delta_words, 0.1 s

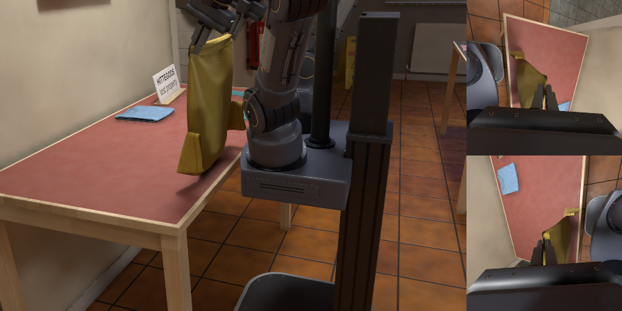R -5 174 1389, -45 88 17, 82 48 -29, 4. L -100 173 1126, -46 87 17, -82 -49 29, 5. Base. Camera 1364, -1 38 92, 100 2 0

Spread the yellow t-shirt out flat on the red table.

R right 1 up 12 tipleft 1 open 2 L right 1 up 12 near 1 tipleft 1 open 2
